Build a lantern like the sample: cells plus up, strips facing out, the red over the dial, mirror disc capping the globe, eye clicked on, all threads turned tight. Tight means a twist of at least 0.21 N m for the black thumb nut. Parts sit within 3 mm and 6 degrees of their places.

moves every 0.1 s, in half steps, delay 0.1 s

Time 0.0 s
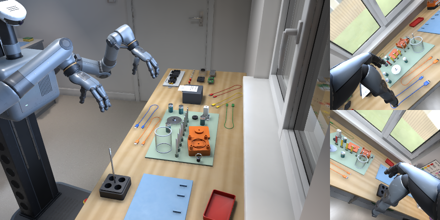C529 R429629491500600500593500463096t517487622i529606624m506607625r482607621e362603425 L472637582500600500408500538096t517513622i529394623m506393625r482393621e405652638

hold
R500494500 L500494500
R500482500e500482500 L500482500e500482500
R500466500e500464500 L500466500e498464500
R498452500e500454500 L498452500e500454500
R498446500e500452502 L498446500e506452499
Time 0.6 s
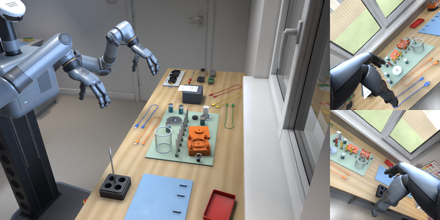C529 R429624491500600500593500463096t517487622i529606624m506607625r482607621e362599425 L473631582500600500408500538096t517513622i529394623m506393625r482393621e406648638

R500450500e500456502 L500450500e504454499
R500458500e500458500 L500458500e500458500
R500460500e500458500 L500460500e498458500
R500464500e500460498 L500464500e496462501
R500480500e500472498 L500478500e494474501
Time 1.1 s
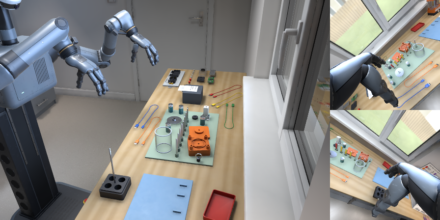C529 R429611491500600500593500463096t517487622i529606624m506607625r482607621e362587425 L472619582500600500408500538096t517513622i529394623m506393625r482393621e406636638

hold
hold
hold
hold
hold
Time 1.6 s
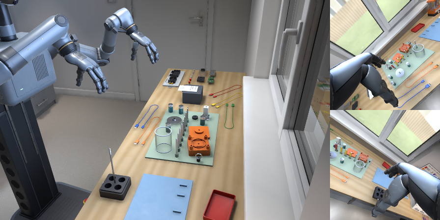C529 R429610491500600500593500463096t517487622i529606623m506607625r482607621e362584425 L473617582500600500408500538096t517513622i529394623m506393625r482393621e405633638

B505500495
B518500482
R503500497 L503502497 B533499465
L511506489 B545498452
R510506486 B551497447
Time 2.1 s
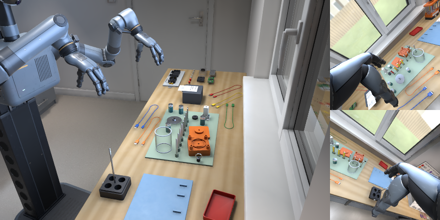C529 R433609482501600499590499457096t517487622i529606623m506607625r482607621e363583421 L482617569501600499410501544096t517513622i529394623m506393625r482393621e416633632

B549498452
B538499463
B523499479
R489494514 L489494514
R491494513 L489494514
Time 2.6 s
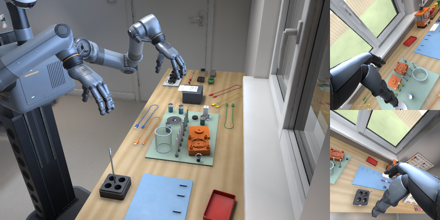C529 R442611456500600501583500445096t517487622i529606623m506607625r482607621e361583406 L503618535500600500417499556096t517513622i529394623m506393625r482393621e448632606

hold
hold
hold
hold
hold
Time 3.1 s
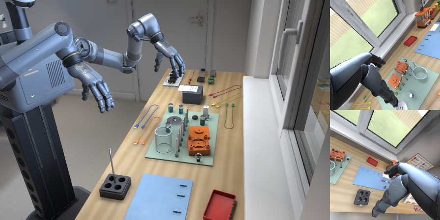C529 R442610457500600500584500445096t517487622i529606623m506607625r482607621e362583407 L502618537500600500417500556096t517513622i529394623m506393625r482393621e448633607

hold
hold
hold
Rm500499500
Rm500488501r501494501
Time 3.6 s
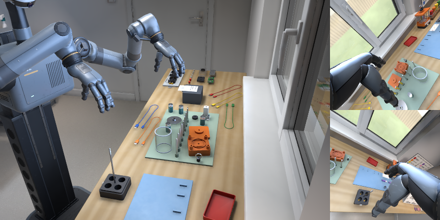C529 R442610458500600500584500445096t517487622i529606623m506607625r482607621e362583406 L502617538500600500417500556096t517513622i529394623m506393625r482393621e448633607

Rm500457489r503467498
Ri500499500m500442465r505439475
Rm500455456r504444454
Rm500479465r502468451
Rr500491472
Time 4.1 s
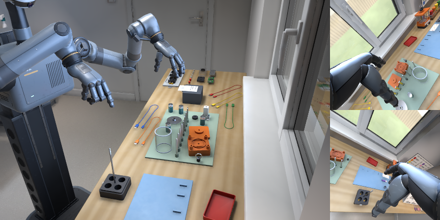C529 R442610458500600500584500445072t517487622i529605624m506546583r487541580e362583406 L502617538500600500417500556096t517513622i529394623m506393625r482393621e448633607

Rm500498493
Rm500499495r500500495
hold
R499502503503498501500
R499508507506498504500
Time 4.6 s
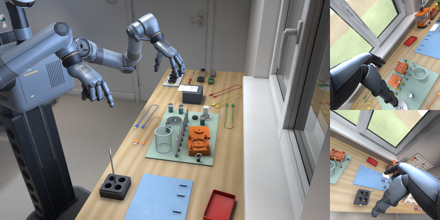C529 R442610458500600500584500445071t517487622i529605624m506544575r487540568e362583406 L502617538500600500417500556096t517513622i529394623m506393625r482393621e448633607

R500512513512496506500
R501518520516494506500e500506500
R499522525521492507500e495504498
R497522530527492509500e494512496
R498522537534492510500e496518497
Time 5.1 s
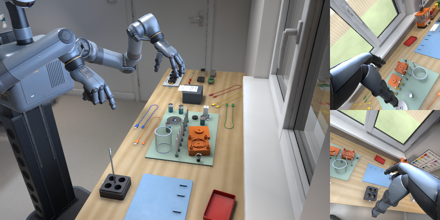C529 R441614463494599514586512451071t517487622i529605624m506544575r487540567e362585406 L502617538500600500417500556096t517513622i529394623m506393625r482393621e448632607

R499522543541492511500e494518496
R500518547548492512500e494524496
R503510547552494510500e491526495
R507504547556498511500e491530495
R515494544562504510500e491530495
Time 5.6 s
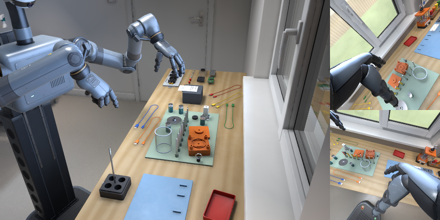C529 R441618478481581556586542469071t517487622i529605624m506544575r487540567e360592405 L502617538500600500417500556096t517513622i529394623m506393625r482393621e448633607

R524482535569510509500e487530495
R534476524572516507500e485534496
R547470506575524508500e483542497
R563466483577532507500e481542498
R577470454578542509500e481536498
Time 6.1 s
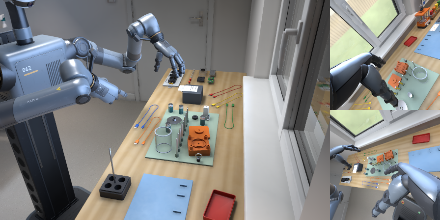C529 R450610484487534593579560488071t517487622i529605624m506544575r487540567e358599405 L502617538500600500417500556096t517513622i529394623m506393625r482393621e448632607

R590480421579552511500e479538499
R597496388576562514500e473540500
R598514354576572519500e474540501
R591536325574578524500e474536501
R577554301575584530500e474532501
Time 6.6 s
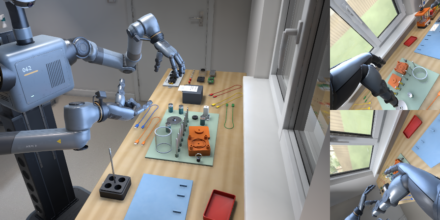C529 R479607451546465582564577497071t517487622i529605624m506544575r487540567e352611405 L502617538500600500417500556096t517513622i529394623m506393625r482393621e448632607

R559566282583586538500e477526502
R534570277593588540500e480518501
R510566282603588539500
R488558297617586534500
R471546321628584527500
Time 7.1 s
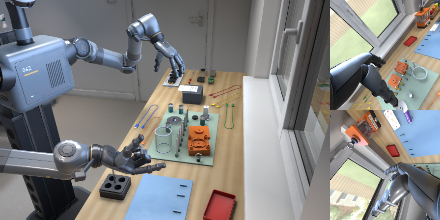C529 R489623396590457496543586526071t517487622i529605624m506544575r487540567e348614405 L502617537500600500417500556096t517513622i529394623m506393625r482393621e448633607

R460536357630578517500
R456526397627572510500
R455522426627570505500
R457516452626570503500
R458520474622568505500
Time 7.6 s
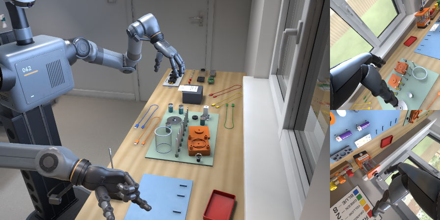C529 R478634363561525425569530566071t517487622i529605624m506544575r487540567e346610404 L502617538500600500417500556096t517513622i529394623m506393625r482393621e448633607

R461520488615562509500
R468524498601552516500
R477526507584534522500
R486534516567510523500e553506512
R492538524550490520500e557516517
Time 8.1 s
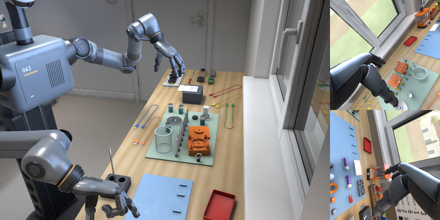C529 R468643363522589461593492535071t517487622i529605624m506544575r487540567e352607404 L502617538500600500417500556096t517513622i529394623m506393625r482393621e448633607

R496542533538478515500e553514519
R500536540532472507500e549512518
R501534548530468501500
R504528554528468498500
R505524556528470493500
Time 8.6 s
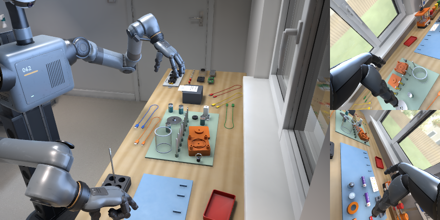C529 R467653375519598498583485553071t517487622i529605624m506544575r487540567e365611409 L502617538500600500417500556096t517513622i529394623m506393625r482393621e448633607

R505520556527472491500
R504514554525474488500
R503508552523476487500
R502506546520480486500
R502504541518482487500
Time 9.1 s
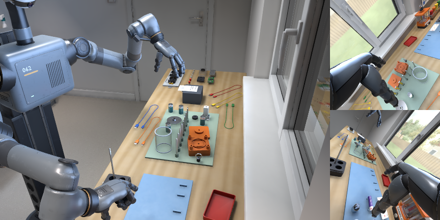C529 R469657390526593525566463566071t517487622i529605624m506544575r487540567e374613414 L502617538500600500417500556096t517513622i529394623m506393625r482393621e448632607

R501504535514486489500
R502502528512490492500
R501502520508492494500
R499498512505496496500
R500500504504498498500
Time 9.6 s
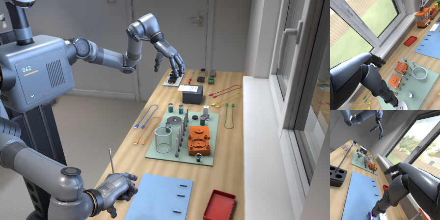C529 R469657398531587538554450568071t517487622i529605624m506544575r487540567e378615417 L502617538500600500417500556096t517513622i529394623m506393625r482393621e448632607

hold
R501500502500500500500
hold
Rt500501500i500497501
Rt500506502i499488502
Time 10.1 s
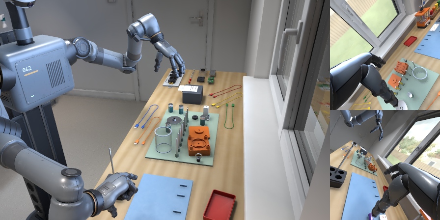C529 R469658398531587539554450568071t517487622i529605624m506544575r487540567e379614417 L502617538500600500417500556096t517513622i529394623m506393625r482393621e448632607

Rt500512502i498484502
Rt500514501i499487500
Rt500511500i499490500
Rt500509499i499490499
Rt500511500i499488500
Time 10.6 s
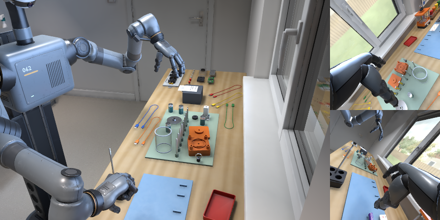C529 R469658398531587539554450568046t517503624i527586625m506544575r487540567e379614417 L502617538500600500417500556096t517513622i529394623m506393625r482393621e448632607

Rt500513500i499489500
Rt500512500i499490500
Rt500509500i500495500
Rt500507500i500496500
Rt500501500i500494499r500500499
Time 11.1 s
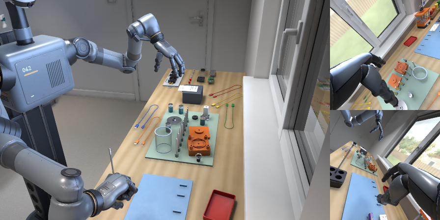C529 R469658398531587539554450568023t517518624i526572625m506544575r487540567e379614417 L502617538500600500417500556096t517513622i529394623m506393625r482393621e448632607

Rt500498500i500499500
Rt500502500
Rt500510498i499493498m500500499r500500499
Rt500501500i500501500
Rt500501500m500500501r500500501
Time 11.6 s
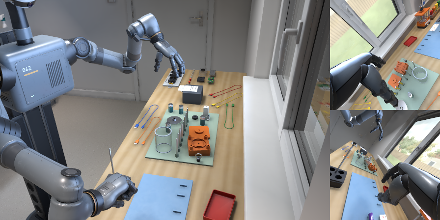C529 R469658398531587539554450568014t517524623i525566624m506544574r487540566e379614417 L502617538500600500417500556096t517513622i529394623m506393625r482393621e448632607

Rm500500501r500500501
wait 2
Lm500503500
Lm500519498r501513502
Lm500547484r504545493
Li500501500m500556461r505561469
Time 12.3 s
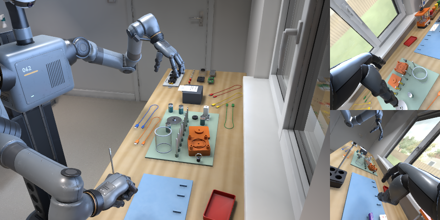C529 R469658398531587539554450568018t517522623i526570625m506544575r487540567e379614417 L502617538500600500417500556096t517513622i529394623m506405624r483401622e448632607

Lm500541455r503549451
Lm500517467r501523454
hold
Lm500501495
Lt500499500i500503501r500500497
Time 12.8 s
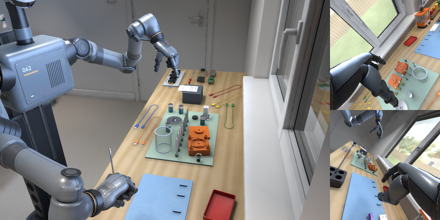C529 R469658398531587539554450568018t517522623i526570625m506544575r487540567e379614417 L502617538500600500417500556071t517513622i529395624m506456576r487460569e448632607

L499504503500494500500t500494502i499512502e494494512
L499510507500486500500t500488502i498516502r500500499e489484528
L499536512499476498500t500486501i499513500e474498533
L496570515499466498500t500489500i499510500e459522529
L496596515496462497500t500491499i499510499e446536526
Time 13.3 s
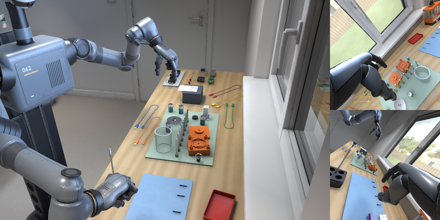C529 R469658398531587539554450568018t517522623i526570625m506544575r487540567e379614417 L502623539501600499410501544050t517500624i527412625m506456575r487460567e445631611

Re501492497 L498606514498464496500t500489500i499512500e442538523
L497608512499470498500t500487500i499511500e442542513
L499610512499476498500t500488500i499510500e444544503
L498612510499482498500t500491500i500505500
L498610505500486500500t500493500i500504500
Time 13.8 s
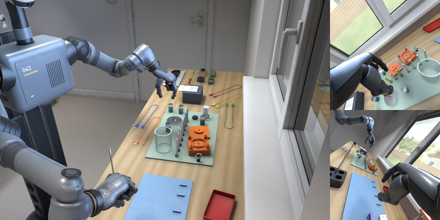C529 R469658398531587539554450568018t517523623i526570625m506544575r487540567e379613417 L502652543503600499401503517026t517484624i526427625m506456575r487460567e430642615

L497604504500488500500t500499500i499506499
L499600503499492498500t500502500i500501500
L499580503t500498500
L499554503t500490498i499507498m500500499r500500499
L500528500t500499500i500499500
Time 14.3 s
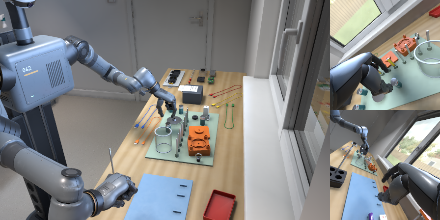C529 R469658398531587539554450568018t517523623i526570625m506544575r487540567e379613417 L502677544503600499401503510021t517480624i526430625m506456575r487460567e419648616

Lt500499500m500500501r500501500
Lm500500501r500500501
hold
hold
hold
L501510502501498502500
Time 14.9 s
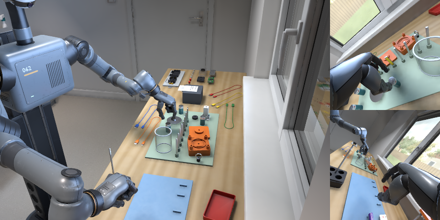C529 R469658398531587539554450568018t517523623i526570625m506544575r487540567e379613417 L502679544503600498401503510018t517478623i526430625m506456575r487460567e418649616

L501520502e501498502
L501528502
L499532503502500499500
L498530501
L499522498
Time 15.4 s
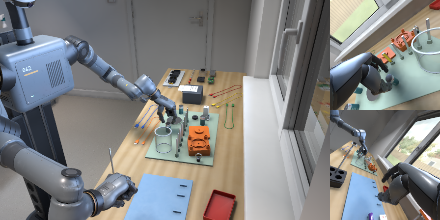C529 R469658398531587539554450568018t517523623i526570625m506544575r487540567e379613417 L502686544503600500400503509018t517477623i526430625m506456575r487460567e417649616

L499512498
L500504500
hold
Lt500497500i500502500
Lt500491500i499508500
Lt500494500i499507500
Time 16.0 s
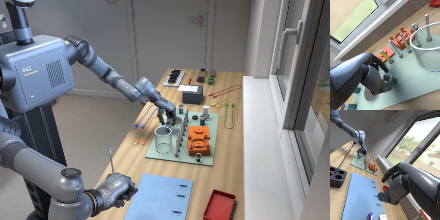C529 R469658398531587539554450568018t517523623i526570625m506544575r487540567e379613417 L502688544503600500400503509016t517476623i526431625m506456575r487460567e416650615

Lt500495499i500504499m500500499r500500499
Lt501492498i500507498m500500497r500500497
Lt501489497i499510497
Li499510497m500500497r500500497
Lt502489498i499511497m500500497r500500497
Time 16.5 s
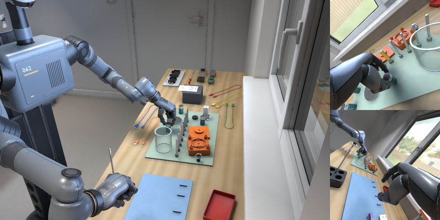C529 R469658398531587539554450568018t517523623i526570625m506544575r487540567e379613417 L502688544503600500400503509010t516472623i525435625m506456573r487460565e416650615

Lm500500497r500500497
Lm500500497r500500497
Lt503489497m500500497r500500497
L500498500
L500486500m500500497r500499497
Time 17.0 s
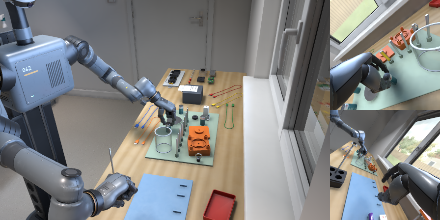C529 R469658398531587539554450568018t517523623i526570625m506544575r487540567e379613417 L502688544503600500400503509009t516471623i525435625m506456568r487460560e416650615

L497472499
L488454490500504500500m500500497
L476442478500508500500m500499498r500499499
L456444459500514500500
L439456443500520500500e513496498
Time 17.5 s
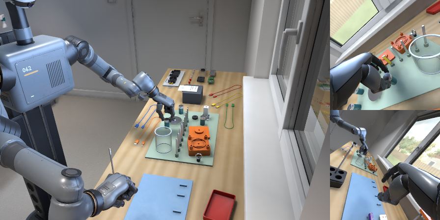C529 R469658398531587539554450568018t517523623i526570625m506544575r487540567e379613417 L499679542503600499401503512009t516471623i525435625m506456564r487458557e418649616

L433472430500524500500e516500492
L433482421500524500500e522506481
L437488417498524501500
L443494414499526503500
L448500412501526502500
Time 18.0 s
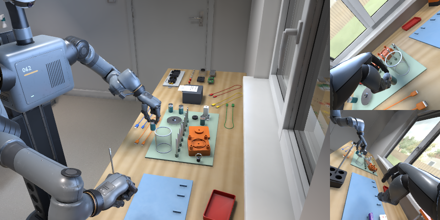C529 R469658398531587539554450568018t517523623i526570625m506544575r487540567e379613417 L482672523504600499405504532009t516471623i525435625m506455564r487458557e423650612

L453502407500526500500
L456504406498524501500
L462504403498524501500
L468508402498524501500e536512432
L472510400498524501500e534508428
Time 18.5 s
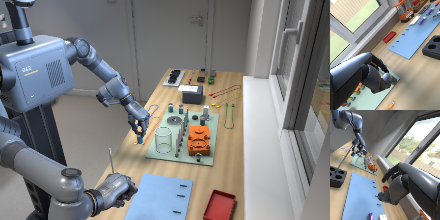C529 R469658398531587539554450568018t517523623i526570625m506544575r487540567e379613417 L470672498503600499415503553009t516471623i525435625m506455564r487458557e432655596

L473512400498524501500e528506424
L475510399498522501500e524504422
L479512401498520501500
L479514401498520501500
L477514407498518501500
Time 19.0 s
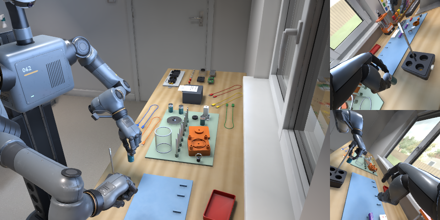C529 R469658398531587539554450568018t517523623i526570625m506544575r487540567e379613417 L463675471502600498428503569009t516471623i525435625m506455564r487458557e440656575

L474512415497514499500
L474510442497508499500t504489497r500499499
R498498501 L477506467498504501500
L489502487
hold
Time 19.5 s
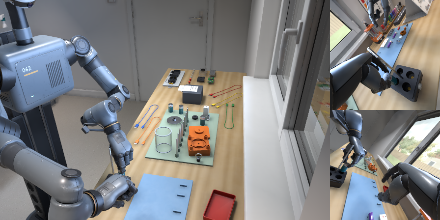C529 R469658398531587539554450568018t517523623i526570625m506544575r487540567e379613417 L457678452502600498436503577010t517471623i525435625m506455564r486457556e440656559

L501500502
hold
hold
hold
L504498503502500499500
L504502505503500501500
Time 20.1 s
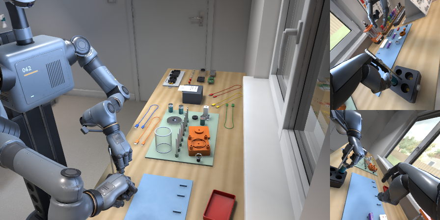C529 R469658398531587539554450568018t517523623i526570625m506544575r487540567e378613417 L456679451501600497436503577010t517471623i525435625m506455564r486457556e440656559

L504506503
L500510500
L498510501
L498510501
L500512500
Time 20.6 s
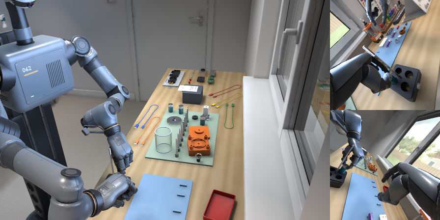C529 R469658398531587539554450568018t517523623i526570625m506544575r487540567e378613417 L457681452501600498436502577010t517471623i525435625m506455564r486457556e440656559

L500512500
L500510500
L500510500
L500510500
L498510501
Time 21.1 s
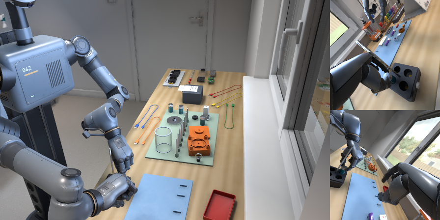C529 R469658398531587539554450568018t517523623i526570625m506544575r487540567e378613417 L457684452501600499436502577010t517471623i525435625m506455564r486457556e439657560

L498510501
L500510500
L500510500
L500512500e504498503
L500512500
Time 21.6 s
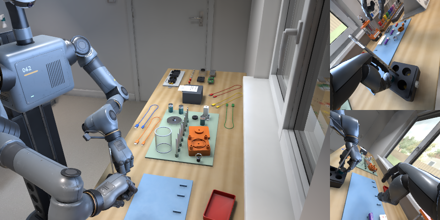C529 R469658398531587539554450568018t517523623i526570625m506544575r487540567e378613417 L457687452501600498436502577010t517471623i525435625m506455564r486457556e438657561

L500510500
L498510501
L498508501
L500498500
hold
